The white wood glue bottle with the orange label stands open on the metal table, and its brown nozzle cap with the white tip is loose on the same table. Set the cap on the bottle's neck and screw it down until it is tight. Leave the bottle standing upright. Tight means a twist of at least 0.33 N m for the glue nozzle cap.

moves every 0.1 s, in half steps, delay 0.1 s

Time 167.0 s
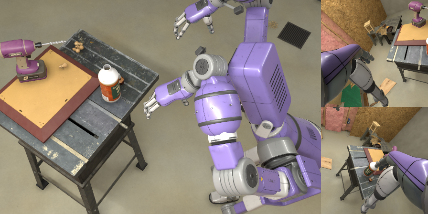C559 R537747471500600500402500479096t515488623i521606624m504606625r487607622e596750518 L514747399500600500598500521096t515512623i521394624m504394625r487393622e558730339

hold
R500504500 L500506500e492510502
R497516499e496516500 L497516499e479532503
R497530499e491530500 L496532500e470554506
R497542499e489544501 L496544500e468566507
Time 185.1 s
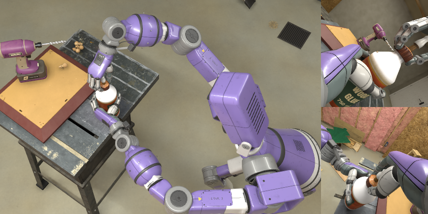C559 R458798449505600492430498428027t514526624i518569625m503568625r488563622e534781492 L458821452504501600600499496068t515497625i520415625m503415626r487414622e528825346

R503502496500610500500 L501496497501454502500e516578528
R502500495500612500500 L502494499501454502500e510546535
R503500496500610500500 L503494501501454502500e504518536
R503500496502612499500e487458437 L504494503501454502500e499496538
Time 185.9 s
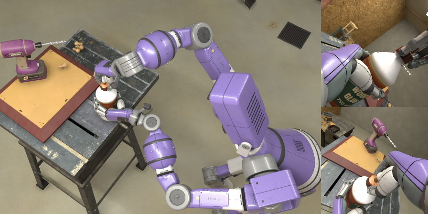C559 R458798449493600494423498563027t516526624i517569625m503567625r488562622e539766482 L456821451446501584584500554068t513498625i521415625m504415626r487414622e530838358

L503496501500496500500
R502502499499502498500
Lt504460498
Rt503543480
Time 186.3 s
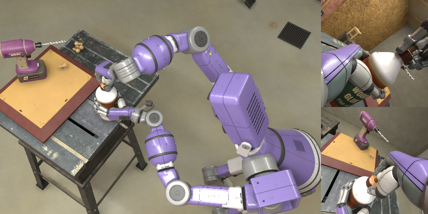C559 R458798449493600496432498573027t515526624i517569625m503567625r488562622e537766478 L456821451441501581581500559068t513498625i521415625m504415626r487414622e530837360

Rt501526492i503483496m501492498
R500502500t500502500i500498500m500499500
R500502500500498500500t500499500i499501500m500501500r500501500
Rt500499500i499501500m500502500r500502500 Lt505460498m501515497
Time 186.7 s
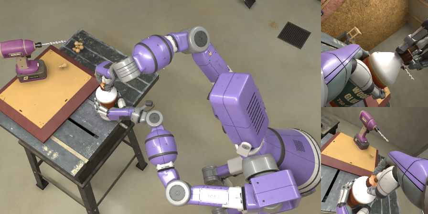C559 R458798449493600496432498574029t515525625i519570626m503568625r488562622e537766478 L456821451441501581581500559068t513499625i521415625m504415626r487414622e530837360

R502502499500488500500t500499500i499502500m500502500r500503500 L501496502498504501500e497488490
R500502500500466500500t500498500i499502500m500503500r500504500 L500496500500514500500e494482478
R501500502500438500500t500491499i500508499m501508499r500512500 L499498498500526500500
R499500503498412501500t500491499i502509500m501509500r500512500 L500500500499536498500
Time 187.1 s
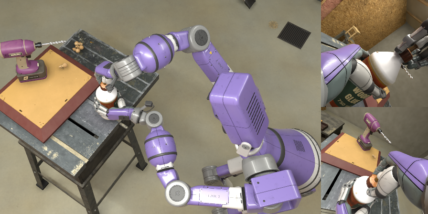C559 R458799449493600495425498566034t515523625i517573626m502571625r488565622e538767481 L456821451444500583583501556068t515499625i521415625m504415626r487414622e529835358

R499500503498394501500t500495500i503505500m501505500r500510500e512558579 L499500498499542498500e497484453
R499500503496390502500i503499500m501500500r500504500 L497498499499544498500
R499500503496390502500t500502500i502496500 L496500497499546498500
R497498504496390502500m500499500 L499500498499546498500
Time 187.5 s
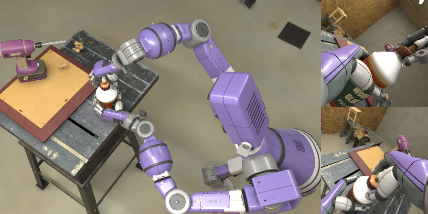C559 R458799449498600492400498503049t515515624i520579625m504578625r488577622e540777495 L457821452469501595595500531068t515499625i521415625m504416626r487414622e529833349

R496498502496388502500i501499500 L501498497500546500500
R496498502496388502500 L499498498500546500500
R497500499498398501500 L498498496499542498500e494438514
R497500499498414501500 L498496496499534498500e496440524
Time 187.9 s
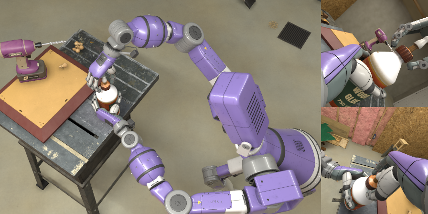C559 R458799449504599491427497431045t515517624i521577625m504577625r488577622e534784494 L458821452502501600600500498068t515499625i521415625m504416626r487414622e528825346

R501500497498438501500 L498494496500524500500
R501500497498470501500
R502500499500490500500
hold
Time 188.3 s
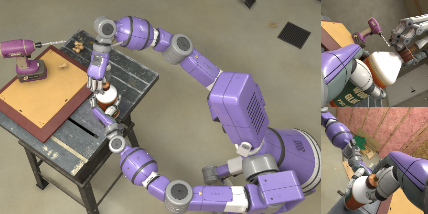C559 R457799449507599492465495407045t515517624i521577625m504577625r488577622e524785482 L458821452520500598598499480068t515499625i521415625m504416626r487414622e527817350

hold
R504498498510502506500t500504500i500495500m500495500r500495500
R506494495518502514500
Rt500504500i500495500r500495500
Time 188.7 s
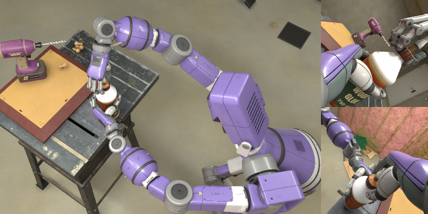C559 R458799449506600495465497406043t515517624i521576625m504576625r488576622e525784482 L458821452520500598598499480068t515499625i521415625m504416626r487414622e527817350

R504496498504500505500t500504500i500496500m500495500r500495500
R498500501501502502500i500496500r500495500 Lt502460498r501509499
Rt500503500i500495500m500496500r500495500
R502500499500504500500t500499500i500501500m500495500r500494500
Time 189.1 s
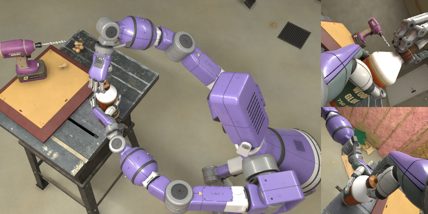C559 R458798449501600500464501407033t515522624i521570625m504569625r488569622e527783484 L458821452520501598598499480068t515499625i521415625m504416626r487414622e527817350

R503500501500508500500i500501500m500495500r500495500
R501500502500528500500t501517497i499491498m500497499r500497500 L500498500500490500500
R500500500500552500500t503534489i499481494m501493496 L502498499500480500500
R502498499500580500500t504536487i499480494m501491496e541494547 L504498500500468500500
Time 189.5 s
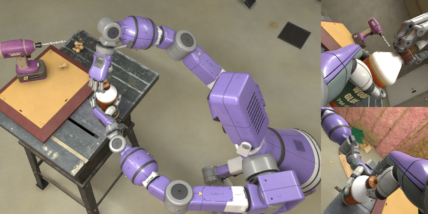C559 R458798449501600501457501410031t515522624i521569625m504567626r488563622e528783487 L458821452517501598598499483068t515499625i521415625m504416626r487414622e527818350

R502498499501598502500t505537485i499478492m501488495 L505498502498460501500
R499500498501608502500t506539483i499475491m500486495 L503498501498456501500
R499498498501612502500t506541481i499474490m500485494 L502496499499456503500
R499500498500614500500 L502498499501454502500e511560532
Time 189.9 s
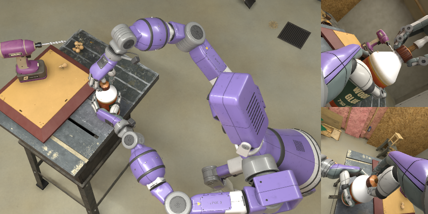C559 R458798449501600501411501454028t514526624i521569625m504569625r488563622e537780494 L457821452491502600600499509068t516499625i521415625m504416626r487414622e528831346

R499500498501614502500e502452454 L503498501501454502500t500460498e505526533
R498498501501612502500 L504496503501454502500e500496536
R498500501501608502500e473470426 L504498503501456502500e496480538
R498498501501596502500 L504496503501462502500e494472538
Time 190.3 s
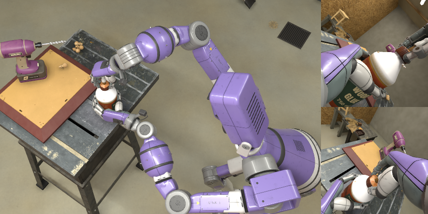C559 R458799449501600500405501531027t514526624i521569625m503569625r488563622e539770486 L456821451460502592592500540069t515499625i521415625m504416626r487414622e530838352

R500500500503574501500e460504442 L503498501500470500500e495472531
R500498500502544499500 L503496501500482500500
hold
R500500500
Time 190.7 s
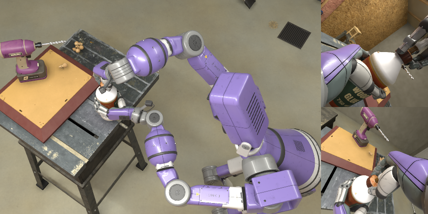C559 R458798449501600500434500575027t513526624i521569625m503569625r488563622e532769474 L456821451441501581581500559069t514499625i521416625m504416626r487414622e529834359

hold
Rt506531488i499480493m501488495
Rt502511498i500493499m500496499
Rt500499500i500501500m500501500r500501500 L502498499
R500500500501498502500t500499500r500502500 Lt503460498i499528496
R500500500501494502500t500499500i500502500m500502500r500503500 L502498499500502500500
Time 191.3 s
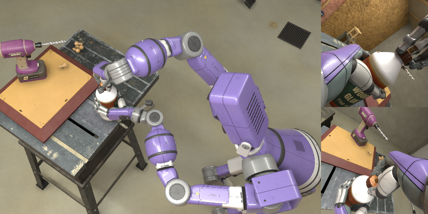C559 R458798449501600500435501576030t513524624i522569626m503570626r488563622e532769474 L456821451441501581581500559069t514499625i521416625m504416626r487414622e529834359

R502500499500474500500t500499500i500502500m500502500r500503500 L500498500500510500500
R502500499499450498500t501495500i500506500m500505500r500507500e512516547 L500498500500520500500e498494472
R503498501497420499500t501492500i500507500m500507500r500512500 L499498498500532500500
R502500499497400499500t501494500i500504500m501504500 L500498500500540500500e498484450
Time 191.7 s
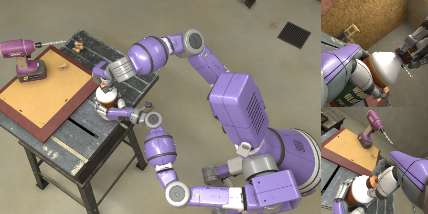C559 R458799449501600501422501563036t513521624i522573626m503573626r488568622e533770479 L456821451447501585585500553069t514499625i520415625m504416626r487414622e529834356

R502498499498390501500t501498500 L497498499500544500500
R502500499498388501500 L499498498500546500500
R503500501497384499500 L498498496499548498500
R503500501497388499500 L500498500499546498500
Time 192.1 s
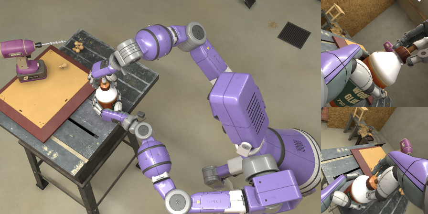C559 R458798449501600501400501494046t514516624i522577626m504577626r488578622e537778493 L457821452474501597597500526069t515499625i520415625m504416626r487414622e528831348

R501498502497386499500e467536492 L500498500500546500500
R500500500497388499500 L500498500500544500500
R500502500497402499500i499500500 L496496497500538500500e498444519
R501500497498426501500 L498496496500530500500
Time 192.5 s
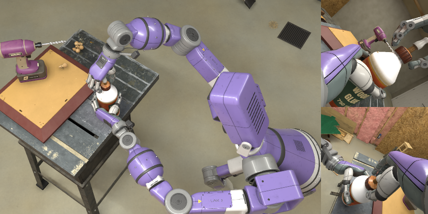C559 R458798449501600501435501424045t515516624i522577626m504577626r488578622e531785492 L458821452506501600600500494069t515499625i520415625m504416626r487414622e528824346

R502500499498456501500 L501494497500518500500
R502500499 L502498499
hold
R502500499502500499500
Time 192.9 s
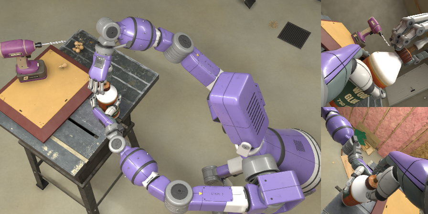C559 R458799449500600500465500406045t515516624i521577626m504577626r488578622e526786485 L458821452521500598598499479069t515499625i520415625m504416626r487414622e527817350

hold
hold
R500500500498500501500t500503500i500497500m500497500r500497500
Rt500505500i500495500m500494500r500495500
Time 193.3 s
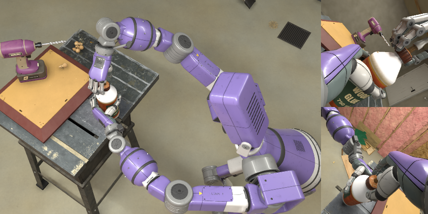C559 R458799449501600500465501406045t515516624i521577626m504577626r488578622e525786484 L458821452520500598598499480069t515499625i520415625m504416626r487414622e527817350

R503498501498502501500i500495500r500495500
Rt500504500i500495500m500494500r500494500
Rt500504500i500494500m500494500r500494500
R500500500500502500500i500494500m500494500r500494500
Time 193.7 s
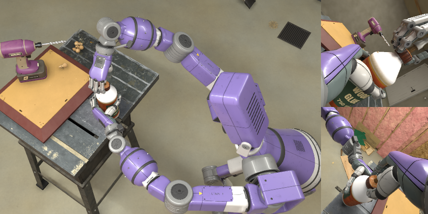C559 R458798449500600499464499407035t515521624i521571626m504571626r488572622e526786485 L458821452520500598598499480069t515499625i520415625m504416626r487414622e527817350

R500500500500504500500t501500500i500499500m500499500r500494500
R500500500500508500500t502517496i500491497m500496498r500495500 L500496500500498500500
R500500500500522500500t504534488i500482494m500491496 L500496500500492500500
R500500500500540500500t505544480i499475490m500487494 L500498500500484500500
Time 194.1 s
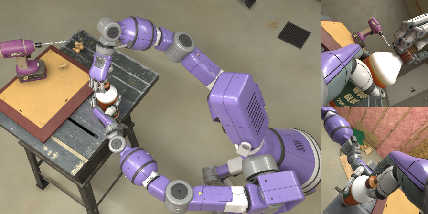C559 R458798449500600499462499408031t515522624i521569626m504568626r488564622e526786486 L458821452520501598598499480069t515499625i520415625m504416626r487414622e527817350

R502500499500560500500t505542481m501486494 L503498501500476500500
R502500499500576500500t505542481i499473490m501484494r500498500 L504498500500470500500
R500500500500582500500 L504498500498466501500
R500500500500582500500 L502498499499466503500
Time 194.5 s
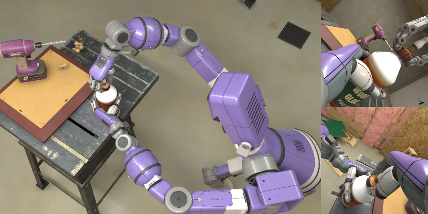C559 R458799449500600499429500429027t515526624i521569625m504568625r488563622e533785494 L458821452504500600600499496069t515499625i520415625m504416626r487414622e528824346

R500500500500572500500e515484504 L502498499501470502500
R500498500500560500500 L503498501501476502500e507540514
R500498500500548500500t508541481 L501498502500482500500
R500498500500542500500 L501496502500484500500e502510513
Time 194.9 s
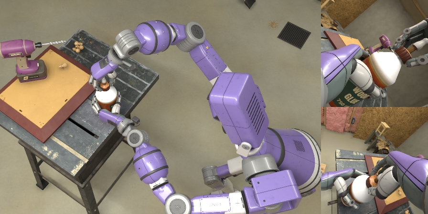C559 R458799449500600499404500473027t513526624i524567625m504568626r488561622e537782495 L457821451483501599599500517069t515499625i520415625m504416626r487415622e529836347

R499500498500538500500 L503498501500484500500e501510511
R499500498500538500500 L502498499501484502500t501459497m501514497e500506509
R502500499500538500500 L503498501501486502500
R502500499502538499500t508542480 L503498501500486500500e499498512
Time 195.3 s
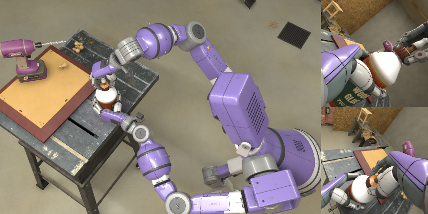C559 R458799449500600499400500501027t514526624i524567625m504568626r488561622e537778493 L457821451472501596596500528068t515499625i520415625m504416626r487414622e530838350

R500498500500538500500 L501496502500484500500e499492512
R500498500500538500500 L500496500498484501500
R500500500500538500500 L501498502498484501500e498492514
R500500500502536499500t513542480i495473489m501482492 L502500499500484500500e497490513
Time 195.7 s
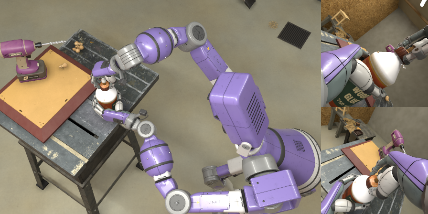C559 R458799449500600499404500528026t511526623i525567625m504568626r488561622e536775489 L456821451462501592592500538068t515498625i520415625m504416626r487414622e529837352

R500500500502530499500 L502498499500486500500
R500500500500520500500t517542480 L500498500500490500500
R500500500500516500500 L501498502500492500500e499494507
R501500502499514498500t519542480i490475489 L500498500500494500500e498494505
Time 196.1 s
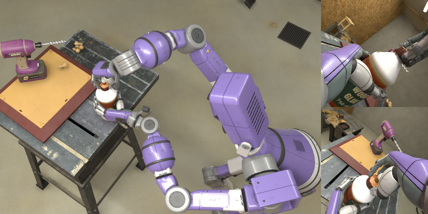C559 R458799449500600499411500546024t508527623i529563625m504569626r488561622e535772485 L456821451454501589589500546068t515498625i520415625m504416626r487414622e529836354

R500498500500514500500 L501498497500494500500e499494503
R499498498500514500500t520542479i489475488 L502498499500492500500e502498504
R499498498500514500500i486474487 L504498503499492503500e500494509
R500500500500514500500 L501498502498492501500
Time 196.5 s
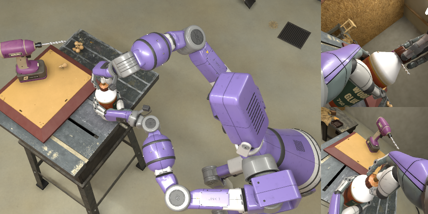C559 R458799449500600499416501554023t510527623i531564625m504567625r488561622e535771482 L456821451451501587587499549068t515498625i520415625m504416626r487414622e529835355

R500500500500514500500t520543478i495473488m502483493 L499498498498492501500
R502500499500496500500 L502498499500500500500
hold
Rt520543478i501474490m502484494
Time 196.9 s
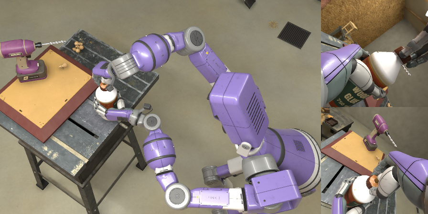C559 R458799448500600499418501557027t510526623i519568625m503567625r488561622e534771481 L456821451450501586586500550068t515498625i520415625m504416626r487414622e529835355

hold
hold
R499498498500514500500t514543478i499471488m500488495
R499500498500526500500
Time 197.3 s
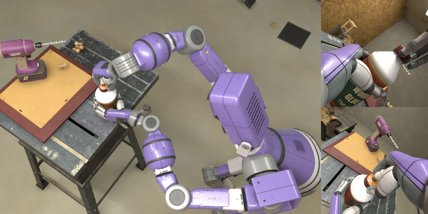C559 R458799449500600499417501555026t517526624i521569626m505565625r488561622e535771482 L456821451450500587587499550067t516497625i520415625m504415626r487414622e529835355

R499500498500532500500 Lt499460497
R500500500500500500500t514543478i503473490 L500498500500498500500
hold
hold
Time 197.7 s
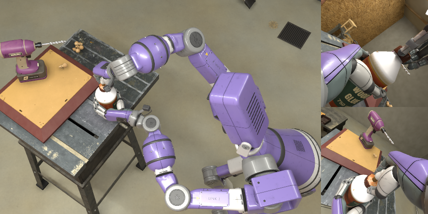C559 R458799449500600499422501563026t516526624i516569625m504565625r488561622e534770480 L456821451451500587587499549068t516497625i520415625m504415626r487414622e529835355

Rt510542479i503471489
hold
Lt498460497
R501498497500506500500t506542479i496468486m500495498 L504496505499494503500
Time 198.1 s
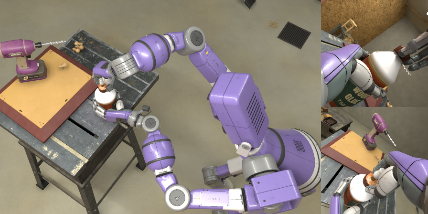C559 R458799449500600499420501560024t521526624i524570626m504560623r488561622e534770481 L455821450450500587587498550068t516497625i519415625m503415626r487414622e529835355

R500498496500512500500 L506496504497488504500
R498500496500516500500 L506498504496484502500
R499500498500518500500 L504498505498482501500
R499500498500520500500 L505498506499482503500
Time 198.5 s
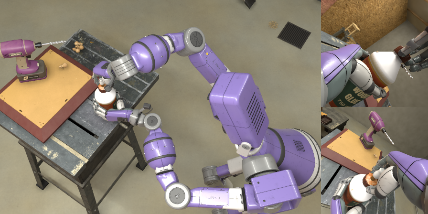C559 R458799449500600499424501565023t518526624i525569626m504561623r488561622e534770479 L455821450444501583583498556068t516497625i519415625m503415626r487414622e529835357

R499498498500520500500i494467486m501494498 L504496505499482503500
R499498498500518500500 L504496505499482503500
R499498498500518500500e488504486 L504496503499482503500t497460497i501528496e502494526
R500500500498516501500t516541480m501492497 L504498503498484501500
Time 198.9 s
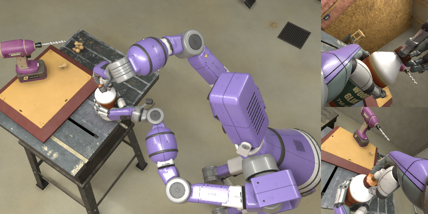C559 R458799449500600499433501574023t512528623i525569626m504562624r488561622e533769476 L455821450435500576576498565068t515497625i520415625m503415626r487414622e530836363

R499500498500512500500t519541479i495468486 L504498503498488501500
R501498497500510500500e490508494 L504498505498490501500
R501498497500508500500e488510495 L504498503497492504500e501490511
R499500498500508500500e489510496 L504498505497492504500
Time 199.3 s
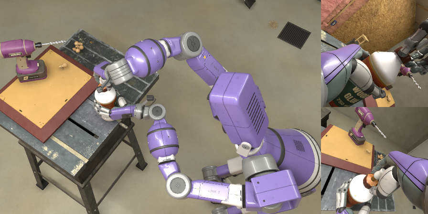C559 R458799449500600499439501579021t510529623i525569626m505562624r488561622e531770474 L455821450429501571571498571068t514497625i520415625m503415626r487414622e530835366

R499500498500508500500e490508494 L504498505497492504500
hold
hold
R499498498500504500500
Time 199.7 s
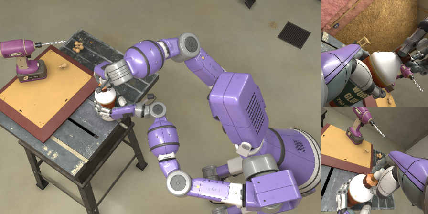C559 R458799449500600499442501581020t510529623i525568626m505561624r488561622e529772474 L455821450427501568568498573068t514497625i520415625m503415626r487414622e530834367

hold
R500500500500500500500
hold
hold
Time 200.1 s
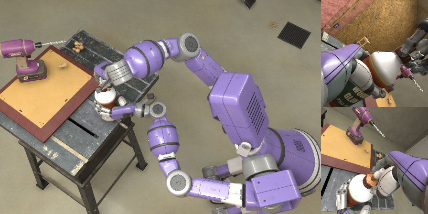C559 R458799449500600499441501581020t510530623i525569626m505561624r488561622e530772474 L455821450427501568568498573068t514497625i520415625m503415626r487414622e530834367

hold
Rt520539480i495468486m500494498
Rt513523492i496481494m500497499
R498498496t501502500i500498500m500499500
R498498496498504501500t500499500i501501500m500501500r500501500
Rt501499500i501502500m500502500r500502500
R499498498500490500500t502499500i500502500m500502500r500503500 L504496503498504501500
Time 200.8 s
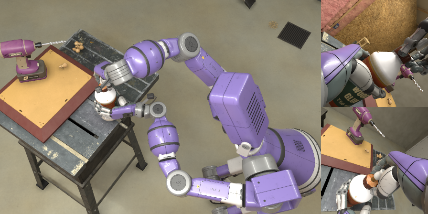C559 R458799449500600499442501581023t507527623i525569626m505562624r488561622e530772474 L455821450426501568568499574068t514497625i520415625m504415626r487414622e530834368

R501498497500466500500t503499500i500503500m500503500r500504500 L504496503498516501500
R501498497500436500500t505492500i499507499m500509500r500511500 L501498502499530503500
R501500497498408501500t507488501i498509500m500515501r500512500 L502498504499542503500e493498432
R502500499498400501500t506489501i497506500m500514500r500510500 L501498502500546500500
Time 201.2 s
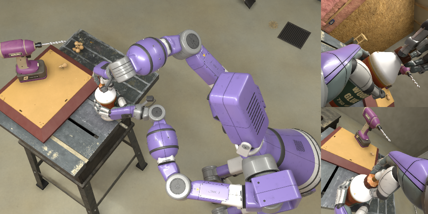C559 R458799449500600499425501566032t510524623i525574626m504567624r488567622e532773480 L455821450434501575575499566068t513497625i520415625m504415626r487414622e529835363

R502500499498412501500t503496501i497501500m500507500 L499496498500542500500t502460497r501509500
R502498499499438503500t500501501i498497500m499500500 L501498497500530500500
R500500500498470501500m500497501 L501498497498516501500t504460497
Rt500502500
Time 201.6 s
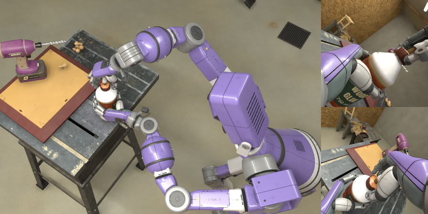C559 R458799448500600499401500511049t515515624i521578625m504579625r488577622e535779492 L456821451457500591591499543068t511497625i521415625m504415626r487413622e529834352

Lt505460497m500515497r500509500
R500498500500500500500
hold
R502500499 Lt505460497
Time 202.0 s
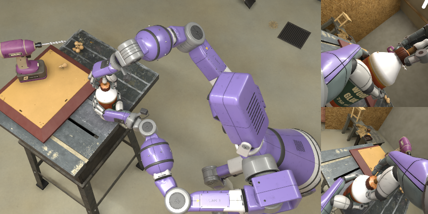C559 R458799449500600498400500507045t515517624i521576626m504577626r488577622e536780493 L456821451460500592592499540068t512497625i521415625m504415626r487413622e529834351

R502500499 L500496500500502500500
hold
hold
hold
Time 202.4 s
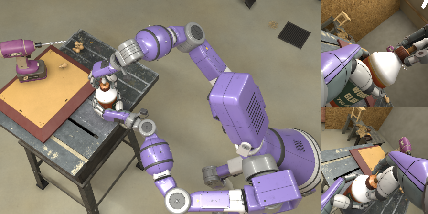C559 R458799449500600498400500507045t515517624i521576626m504577626r488577622e536780493 L456821451461500592592499539068t514497625i521415625m504415626r487413622e529834351

R501500497501500502500t500504500i500494500m500494500r500494500 Lt505460497
R500500496504500503500
R501498497t500504500i500494500m500494500r500494500
R502498499501502502500t500504500i500494500m500494500r500494500
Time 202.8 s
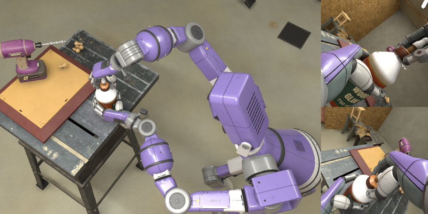C559 R458799448499600500400499507036t515520624i521571626m504572626r488572622e536779493 L456821451461500592592499539068t515497625i521415625m504415626r487414622e529834351

R503500501500502500500t500504500i500499500m500494500r500494500
R500500500500502500500t500504500m500499499r500494500
R500500500500504500500t500507498i500493498m500497498r500495500
R502500499500508500500t502524493i499482495m500491497
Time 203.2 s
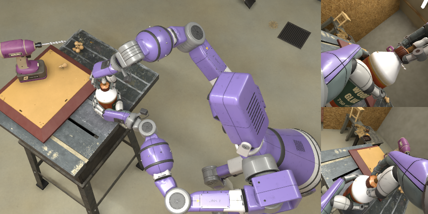C559 R458799448499600500400499508032t515523625i521570626m504570626r488565622e536779492 L456821451461500592592500539068t515497625i521415625m504415626r487414622e529834351

R502500499500520500500t504538484i499474491m500486495 L502498499499494498500
R502500499500534500500t505542481i499472489m500484494e491490482 L502498499499490498500e500498509
R500498500500540500500t505536486i499476492m501486495r500499500 L502498499502488499500
R500500500500542500500t508537485i497475491m501485495 L500500500500488500500
